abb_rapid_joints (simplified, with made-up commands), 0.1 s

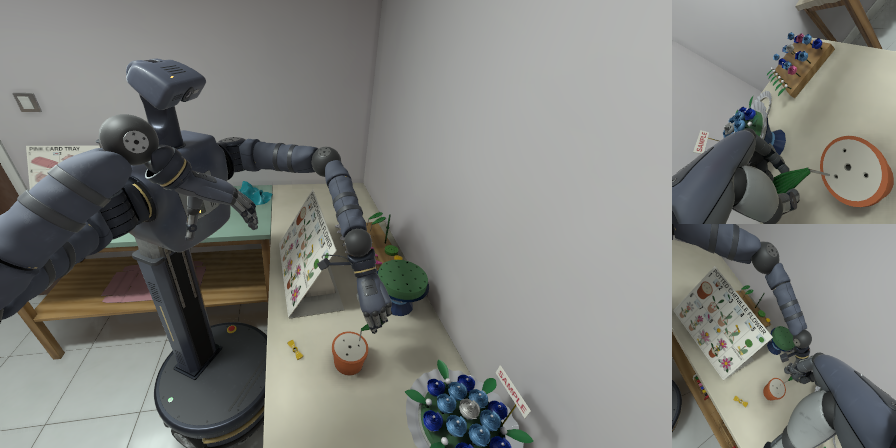R joints 101 64 -54 126 -66 87 -164, 360 -180 462, 0 0 -100, 57 82 0, 96, tips 15 -12 123, 21 106 124, 4 106 125, -13 107 122, -28 104 102. L joints 95 10 -118 67 92 -28 -1, 672 -30 158, 23 10 -97, -50 86 -3, 10, tips 16 -29 124, 15 -64 125, 6 -43 70, -10 -41 63, -21 -39 57. Torso joints 720. Base. Camera 757 -569 802, -30 79 -53, 92 38 5
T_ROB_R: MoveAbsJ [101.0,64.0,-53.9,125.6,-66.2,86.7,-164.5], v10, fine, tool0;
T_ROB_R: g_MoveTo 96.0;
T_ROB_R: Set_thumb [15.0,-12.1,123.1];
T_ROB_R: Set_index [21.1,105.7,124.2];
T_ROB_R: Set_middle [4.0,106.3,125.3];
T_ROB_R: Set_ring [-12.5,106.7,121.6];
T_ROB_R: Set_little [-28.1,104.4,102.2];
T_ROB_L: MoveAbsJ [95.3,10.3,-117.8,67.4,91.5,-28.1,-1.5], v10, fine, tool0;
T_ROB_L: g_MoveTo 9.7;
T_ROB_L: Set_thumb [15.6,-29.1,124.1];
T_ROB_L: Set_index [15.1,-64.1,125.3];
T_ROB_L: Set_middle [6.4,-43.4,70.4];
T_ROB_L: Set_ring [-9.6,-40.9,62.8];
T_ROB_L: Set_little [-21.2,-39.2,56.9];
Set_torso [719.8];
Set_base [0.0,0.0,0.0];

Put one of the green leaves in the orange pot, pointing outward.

T_ROB_R: MoveAbsJ [100.9,64.1,-53.9,125.7,-66.1,86.6,-164.5], v20, fine, tool0;
T_ROB_R: Set_thumb [14.9,-12.0,123.1];
T_ROB_L: MoveAbsJ [94.4,11.1,-118.4,69.2,85.5,-25.5,4.1], v80, fine, tool0;
T_ROB_L: g_MoveTo 0.0;
T_ROB_L: Set_thumb [15.0,-32.2,123.8];
T_ROB_L: Set_index [15.3,-61.5,124.7];
T_ROB_L: Set_middle [6.3,-43.3,71.0];
T_ROB_L: Set_ring [-9.7,-41.1,63.1];
T_ROB_L: Set_little [-20.6,-39.2,57.3];
